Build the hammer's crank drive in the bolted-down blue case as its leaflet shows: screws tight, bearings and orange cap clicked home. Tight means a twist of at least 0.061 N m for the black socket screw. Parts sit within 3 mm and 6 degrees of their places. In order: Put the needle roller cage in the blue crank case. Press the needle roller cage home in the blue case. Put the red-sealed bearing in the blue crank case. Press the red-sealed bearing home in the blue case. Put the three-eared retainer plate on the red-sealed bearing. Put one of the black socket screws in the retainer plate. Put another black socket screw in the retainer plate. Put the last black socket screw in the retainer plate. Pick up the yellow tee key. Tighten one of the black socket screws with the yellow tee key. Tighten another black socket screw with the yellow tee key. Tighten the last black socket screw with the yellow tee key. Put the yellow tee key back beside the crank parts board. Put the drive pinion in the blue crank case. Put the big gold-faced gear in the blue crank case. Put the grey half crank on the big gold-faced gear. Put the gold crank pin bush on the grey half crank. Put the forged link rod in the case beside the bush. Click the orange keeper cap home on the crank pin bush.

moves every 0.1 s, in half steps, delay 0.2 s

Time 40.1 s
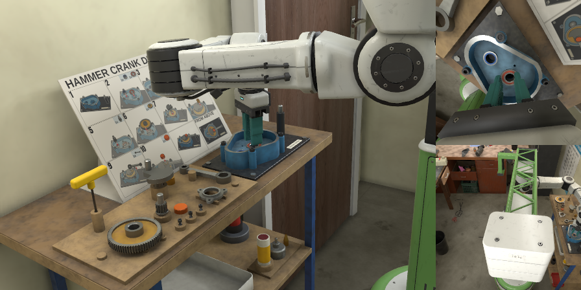C523 R514616534500600500460500592027e479548460

R459494409
R459500409
R459504409
R459504409e487498401
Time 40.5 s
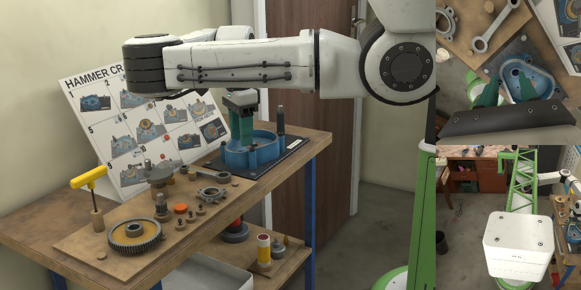C523 R506610517500600501460499591048e472544442

R459504409e494494403
R460506411e498490398
R461510415
R465514424
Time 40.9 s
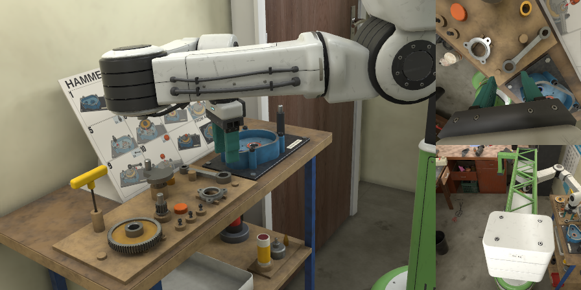C523 R497611498500600500460500592053e469544421

R476522446
R487528468
R493518487
R498506497
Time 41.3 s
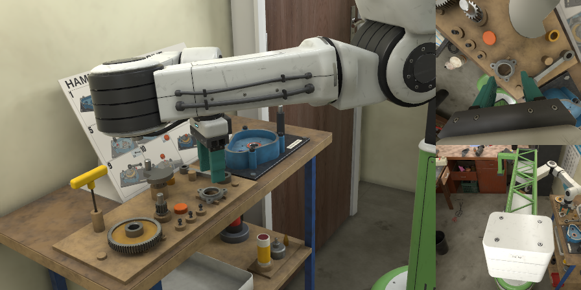C523 R490614483500600500460500592053e470545403

hold
hold
R500514500
R500526500500502500500
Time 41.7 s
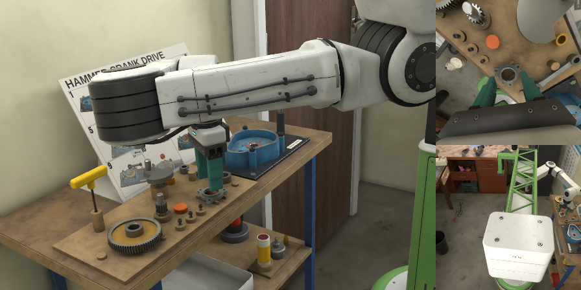C523 R489617480500600500460500592053e471546401

R500526500
R500518500
R500510500
hold
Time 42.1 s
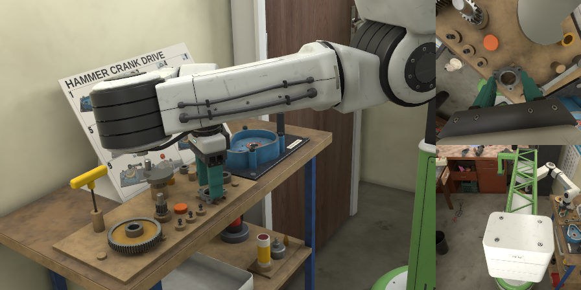C523 R489621480500600500461500592053e471549401

R500500500
hold
R502500499500500500460
R502500499500500500460
R500500500500500500460
hold
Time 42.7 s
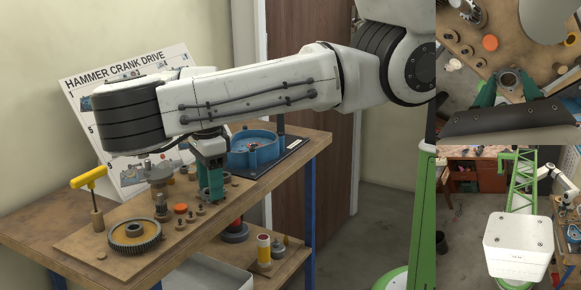C523 R489622480500600500461500592053e471549401

R500500500500500500460
R500498500500500500460
hold
hold
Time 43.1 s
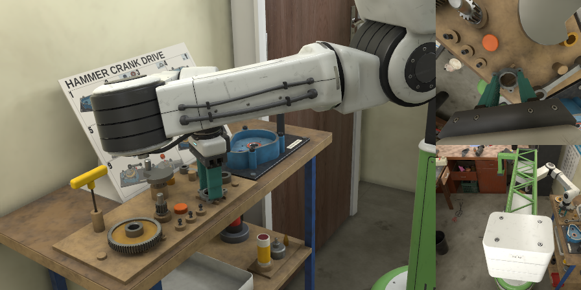C523 R489622480500600500461500592039e471550401

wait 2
R501488502e498486501
R504476505500498500500
R511462522500492500500
R520456545500486500500
